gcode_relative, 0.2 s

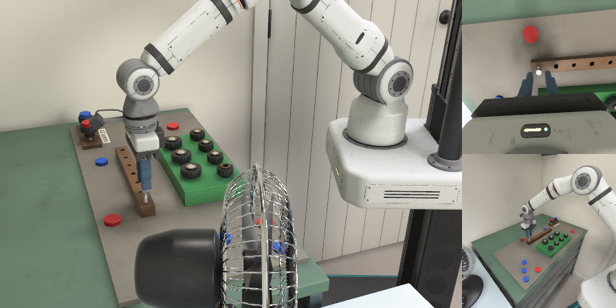R 615 284 92, 1 0 -100, 37 -93 0, 25. Camera 423 1285 658, 1 -89 -45, -100 -1 1

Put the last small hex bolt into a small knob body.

G91 G1 X0.2 Y0.8 Z-6.5 A0.0 B0.0 C-0.2 S24.9
